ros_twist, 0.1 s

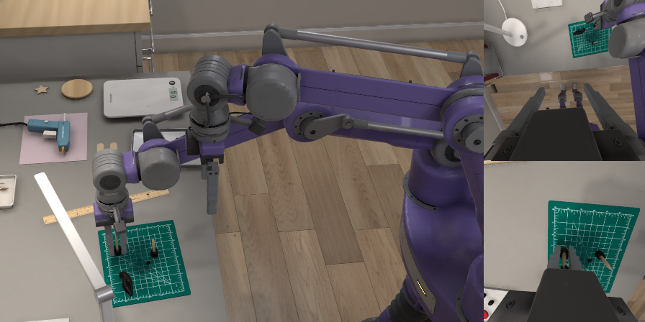R 706 -149 31, 0 0 -100, -100 -8 0, 16. L 522 28 367, 0 0 -100, 0 -100 0, 80. Camera 638 1022 1330, -13 -74 -66, -99 14 4

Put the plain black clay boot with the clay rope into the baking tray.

right_twist: {linear: {x: 0.001, y: 0.000, z: 0.060}, angular: {x: 0.00, y: 0.00, z: 0.00}}
right_gripper: {position: 0.015}
left_twist: {linear: {x: 0.000, y: 0.000, z: 0.000}, angular: {x: 0.00, y: 0.00, z: 0.00}}
left_gripper: {position: 0.080}
